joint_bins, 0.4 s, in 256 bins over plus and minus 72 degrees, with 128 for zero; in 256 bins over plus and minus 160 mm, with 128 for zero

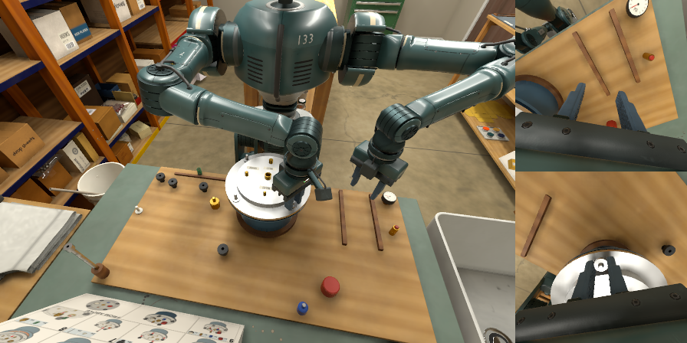R joints 94 1 -99 85 -85 82 34, 414 78 179, -1 0 -100, 75 -66 0, 20. L joints 112 68 -121 131 -91 77 21, 335 262 174, 0 0 -100, 65 76 0, 49. Torso joints 485. Base. Camera 774 51 676, -67 -12 -74, -16 99 -1

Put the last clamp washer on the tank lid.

126 128 127 128 127 127 128 29 128 128 128 128 128 128 128 114 128 128 128 128
